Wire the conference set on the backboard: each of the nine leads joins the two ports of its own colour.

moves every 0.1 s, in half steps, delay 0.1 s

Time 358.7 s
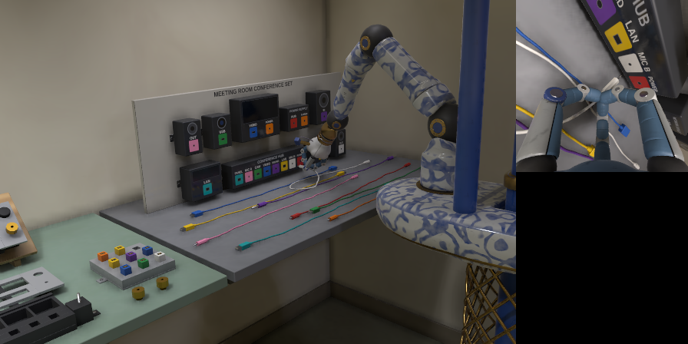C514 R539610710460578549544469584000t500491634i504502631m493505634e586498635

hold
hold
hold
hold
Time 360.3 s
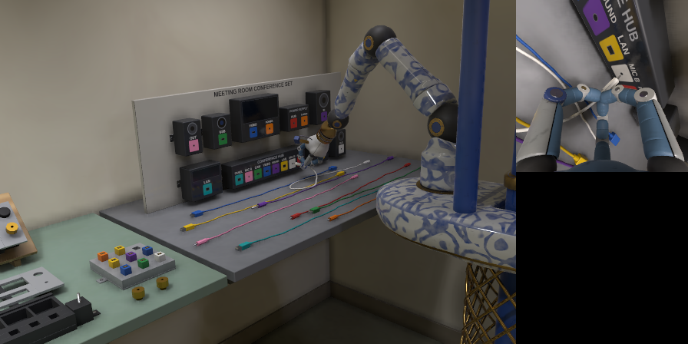C514 R536608713454574548535466587000t500491634i504502631m493505634e590499638

R497504505e502506505
R500504504500500500500
R500504504
R500504504
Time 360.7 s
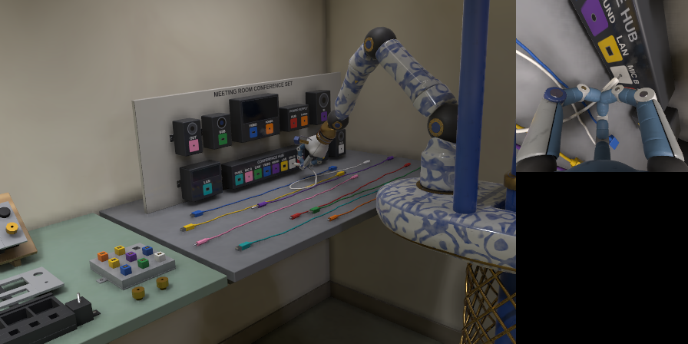C514 R536609714453574548535466587000t500491634i504502631m493505634e590500639

R499504506
R497500505
R495498504
R494498503t500512491i487493489m516490486
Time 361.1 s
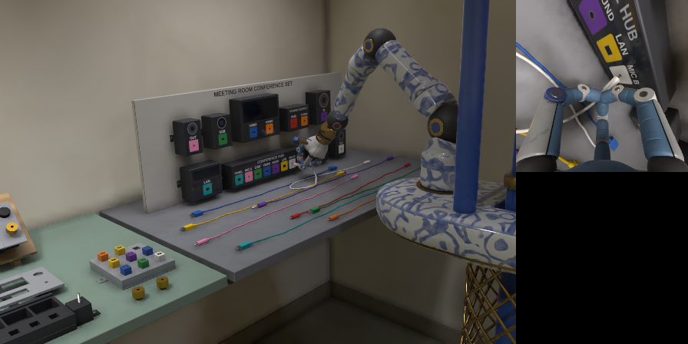C514 R535609715453574548535466587000t500491633i504502631m493505634e590500640

R494498503t500513490i486492487m517489484
Rt500514489i484491486m519488482
hold
R499500502
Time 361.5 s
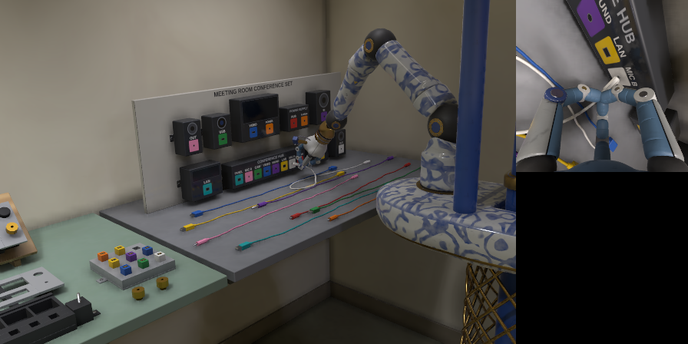C514 R535609715453574548535466587000t500491633i504502632m493505634e590501640

hold
R496500503
R494500506
R490500510
R486500513
R485500515
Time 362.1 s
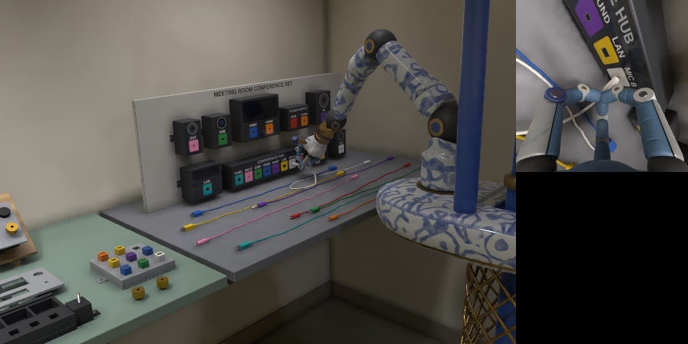C514 R534609716453574548535466587000t500491633i504502632m493505634e591502641

R486500513
R486498513t500515489
hold
hold
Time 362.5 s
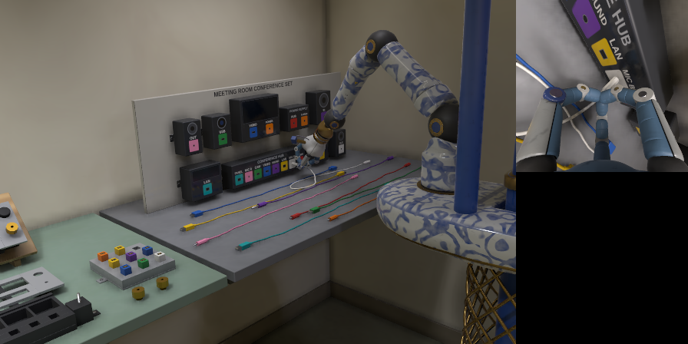C514 R534609716453575548535466587000t500490633i504501631m493504634e591502642

R495500504
R504498497t500511492i490495490m514492487
R504498497t500501496i501502497m503498494
Rt500493499i510506500m493504498
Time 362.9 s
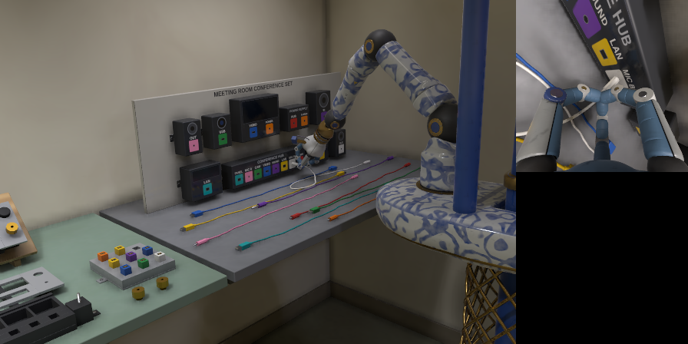C514 R534608716453574548535466587000t500491633i505502631m493504633e590501641

Rt500491500i511507502m491505500
R502498496t500492501i509506503
R507488490500506500500t500496501
R516476483498512499500t500499500m498501500
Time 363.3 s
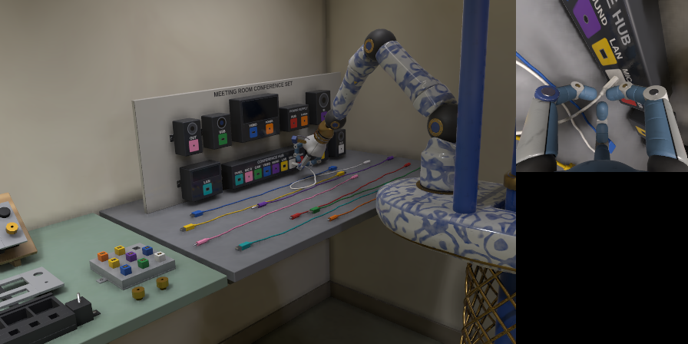C514 R535608716453574548536466587019t500482633i515508632m485509633e590500639

R522462475498518499500
R528458472498524499500
R532460465499530497500
R537468465499536497500
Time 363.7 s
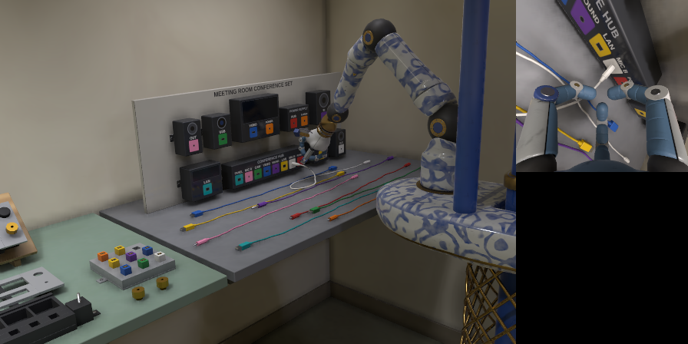C514 R541600710462575554550467580020t500482632i515509633m485509632e586492628

R539476469498538499500
R540484471496540498500
R539490473496540498500
R538496475498540499500
